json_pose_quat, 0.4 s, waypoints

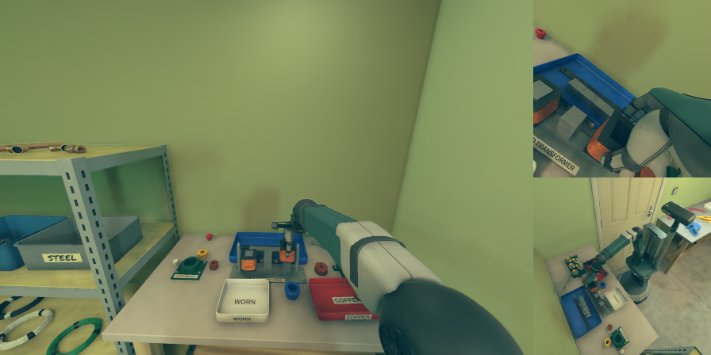R 623 122 987, 0 13 -99, 100 0 0, 52, tips 15 13 124, 21 79 125, 4 80 125. Camera 34 177 1423, 96 4 -26, 4 -100 0
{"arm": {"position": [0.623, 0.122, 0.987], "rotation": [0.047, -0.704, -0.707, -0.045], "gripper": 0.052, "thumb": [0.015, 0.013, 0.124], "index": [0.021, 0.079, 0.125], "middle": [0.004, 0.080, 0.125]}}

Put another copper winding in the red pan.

{"arm": {"position": [0.583, 0.110, 1.047], "rotation": [0.047, -0.707, -0.704, -0.046], "gripper": 0.038, "thumb": [0.017, 0.035, 0.121], "index": [0.021, 0.063, 0.122], "middle": [0.004, 0.072, 0.123]}}
